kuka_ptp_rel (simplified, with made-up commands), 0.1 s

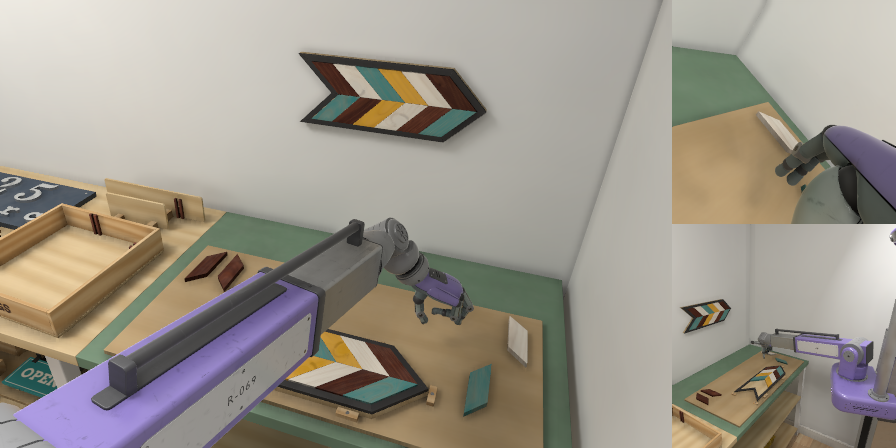R joints 29 79 174 -40 -62 74, 629 -440 83, 0 -8 -100, 1 -100 8, 50, tips 15 15 122, 24 80 123, 7 81 123, -9 31 78, -18 32 70. Torso joints 697. Base. Camera -146 -232 775, 85 1 -53, 2 -100 2

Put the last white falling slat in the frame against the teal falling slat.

PTP_REL {A1 1.87, A2 0.21, A3 21.7, A4 0.69, A5 -0.89, A6 0.14}
GRIP(50.0)
